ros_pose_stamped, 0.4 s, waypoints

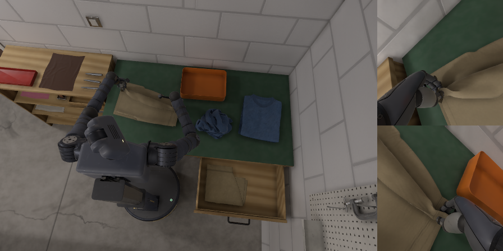R 526 -204 836, -42 4 -91, 90 -8 -42, 0, tips 15 53 121, 20 68 125, 5 68 124, -13 63 121, -27 65 109. L 663 200 836, -34 3 -94, -94 8 34, 0, tips 17 -53 121, 21 -66 125, 4 -62 125, -13 -61 121, -28 -63 109. Base. Camera -186 -345 2361, 36 2 -93, 6 -100 0
right_pose: {position: {x: 0.5261, y: -0.2044, z: 0.8359}, orientation: {x: -0.722, y: -0.658, z: 0.147, w: 0.159}}
right_gripper: {position: 0.0000}
right_thumb: {thumb_x: 0.0153, thumb_y: 0.0528, thumb_z: 0.1212}
right_index: {index_x: 0.0201, index_y: 0.0681, index_z: 0.1254}
right_middle: {middle_x: 0.0047, middle_y: 0.0676, middle_z: 0.1242}
right_ring: {ring_x: -0.0127, ring_y: 0.0629, ring_z: 0.1212}
right_little: {little_x: -0.0275, little_y: 0.0651, little_z: 0.1092}
left_pose: {position: {x: 0.6634, y: 0.2003, z: 0.8363}, orientation: {x: 0.665, y: -0.727, z: -0.129, w: 0.117}}
left_gripper: {position: 0.0000}
left_thumb: {thumb_x: 0.0169, thumb_y: -0.0532, thumb_z: 0.1209}
left_index: {index_x: 0.0215, index_y: -0.0663, index_z: 0.1250}
left_middle: {middle_x: 0.0043, middle_y: -0.0624, middle_z: 0.1245}
left_ring: {ring_x: -0.0126, ring_y: -0.0611, ring_z: 0.1214}
left_little: {little_x: -0.0275, little_y: -0.0625, little_z: 0.1092}
base: {forward: 0.0000, left: 0.0000, turn_left: 0.000}

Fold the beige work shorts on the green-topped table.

right_pose: {position: {x: 0.5259, y: -0.2040, z: 0.8361}, orientation: {x: -0.722, y: -0.658, z: 0.147, w: 0.159}}
right_gripper: {position: 0.0074}
right_thumb: {thumb_x: 0.0158, thumb_y: 0.0322, thumb_z: 0.1227}
right_index: {index_x: 0.0211, index_y: 0.0680, index_z: 0.1244}
right_middle: {middle_x: 0.0037, middle_y: 0.0711, middle_z: 0.1247}
right_ring: {ring_x: -0.0127, ring_y: 0.0726, ring_z: 0.1218}
right_little: {little_x: -0.0275, little_y: 0.0749, little_z: 0.1092}
left_pose: {position: {x: 0.6632, y: 0.2005, z: 0.8362}, orientation: {x: 0.665, y: -0.727, z: -0.129, w: 0.116}}
left_gripper: {position: 0.0072}
left_thumb: {thumb_x: 0.0157, thumb_y: -0.0323, thumb_z: 0.1229}
left_index: {index_x: 0.0211, index_y: -0.0684, index_z: 0.1246}
left_middle: {middle_x: 0.0042, middle_y: -0.0704, middle_z: 0.1245}
left_ring: {ring_x: -0.0126, ring_y: -0.0713, ring_z: 0.1219}
left_little: {little_x: -0.0275, little_y: -0.0743, little_z: 0.1092}
